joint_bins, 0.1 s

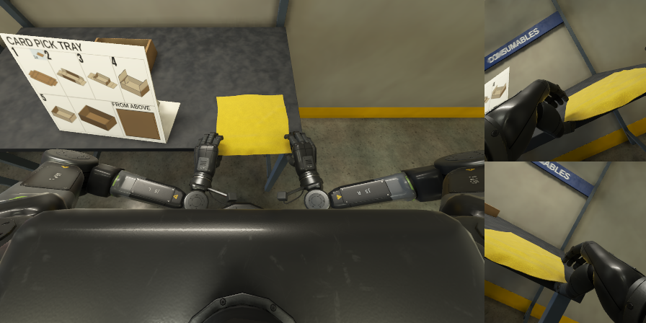R joints 49 52 -121 122 -63 -86 127, 354 -161 22, 73 21 -65, 67 1 75, 44, tips 15 18 125, 21 76 126, 4 77 125, -13 76 122, -27 78 109. L joints 44 38 -115 120 -58 -92 117, 349 79 23, 73 -21 -66, -67 0 -74, 44, tips 15 -18 124, 21 -77 125, 4 -77 125, -13 -76 121, -28 -78 109. Torso joints 327. Base. Head 0 66. Camera 58 -1 574, 39 0 -92, 0 -100 0

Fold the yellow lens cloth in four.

127 128 128 128 127 128 128 98 128 125 129 128 129 128 128 128 128 128 131 128 128 132 128 127 128 128 128 127 128 128 104 128 130 128 128 128 128 128 129 128 128 126 128 128 126 128 128 128 128 128 128 128
